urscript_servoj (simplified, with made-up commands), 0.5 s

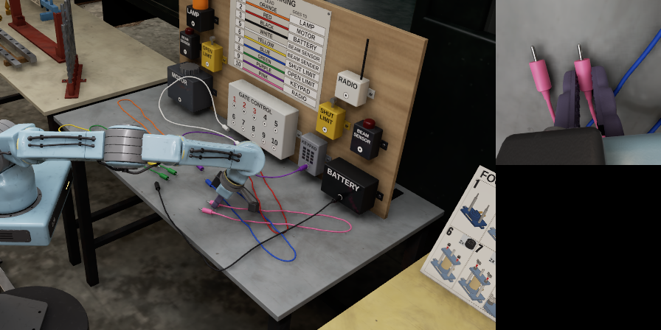R joints 29 72 57 66 -73 107 -170, 634 -19 15, -41 17 -89, 37 93 0, 12. Torso joints 462. Base. Camera 623 -1336 1004, 6 84 -55, 100 -4 5
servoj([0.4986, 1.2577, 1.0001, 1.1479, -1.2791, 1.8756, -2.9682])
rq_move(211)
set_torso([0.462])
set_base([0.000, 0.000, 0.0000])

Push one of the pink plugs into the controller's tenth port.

servoj([0.4743, 1.2355, 0.9888, 1.0893, -1.2618, 1.9268, -2.9813])
rq_move(255)
set_base([0.000, 0.000, 0.0003])
